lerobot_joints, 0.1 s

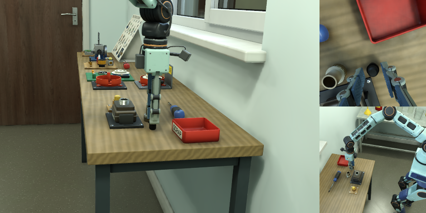R joints 10 65 48 82 -54 57 -140, 579 186 845, 0 0 -100, 19 -98 0, 36. Torso joints 397. Base. Camera 587 -805 1139, 1 96 -26, 100 0 4
{"j1.pos": 9.8, "j2.pos": 65.4, "j3.pos": 47.6, "j4.pos": 81.9, "j5.pos": -53.8, "j6.pos": 56.8, "j7.pos": -139.8, "grip.pos": 26, "t1.pos": 396.7, "forward.pos": 0.0, "left.pos": 0.0, "turn_left.pos": 0.0}

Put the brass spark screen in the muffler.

{"j1.pos": 10.3, "j2.pos": 62.7, "j3.pos": 50.1, "j4.pos": 82.9, "j5.pos": -52.7, "j6.pos": 59.5, "j7.pos": -139.1, "grip.pos": 26, "t1.pos": 397.4, "forward.pos": -0.1, "left.pos": 0.0, "turn_left.pos": 0.0}
